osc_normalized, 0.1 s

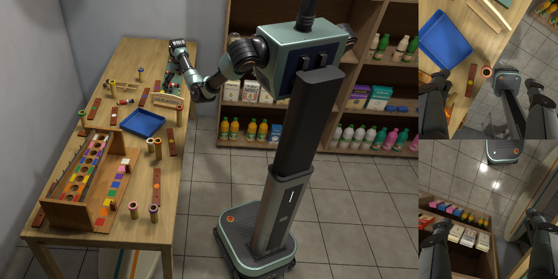R 528 -210 263, 0 0 -100, 0 100 0, 126, tips 0 -75 146, 12 74 147, -12 74 147. L 548 331 263, 0 0 -100, 0 -100 0, 126, tips 0 75 145, 12 -74 147, -12 -74 147. Base. Camera -893 825 1260, 66 -33 -67, -40 -92 5

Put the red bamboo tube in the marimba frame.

[0.000, 0.000, 0.000, 0.000, 0.000, 0.000, -1.00, 0.000, 0.000, 0.000, 0.000, 0.000, 0.000, 0.000, 0.000, 0.000, 0.000, 0.000, 0.000, 0.000, 0.000, 0.000, -1.00, 0.000, 0.000, 0.000, 0.000, 0.000, 0.000, 0.000, 0.000, 0.000, -0.050, 0.021, -0.055]
